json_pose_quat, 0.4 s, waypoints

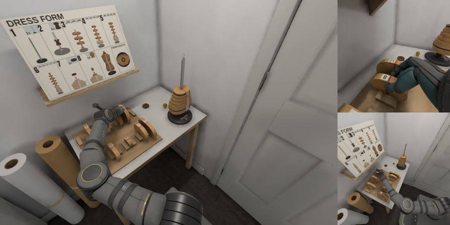R 700 -170 84, 66 -3 -75, -4 -100 0, 12, tips 13 22 104, 13 56 105, 6 36 62. Base. Camera -1 100 713, 52 -52 -67, -71 -71 0
{"arm": {"position": [0.700, -0.170, 0.084], "rotation": [0.007, 0.936, -0.021, 0.351], "gripper": 0.012, "thumb": [0.013, 0.022, 0.104], "index": [0.013, 0.056, 0.105], "middle": [0.006, 0.036, 0.062]}, "base": [0.000, 0.000, 0.000]}

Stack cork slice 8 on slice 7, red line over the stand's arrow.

{"arm": {"position": [0.702, -0.170, 0.079], "rotation": [0.007, 0.936, -0.020, 0.351], "gripper": 0.000, "thumb": [0.013, 0.026, 0.104], "index": [0.013, 0.050, 0.105], "middle": [0.005, 0.037, 0.062]}}
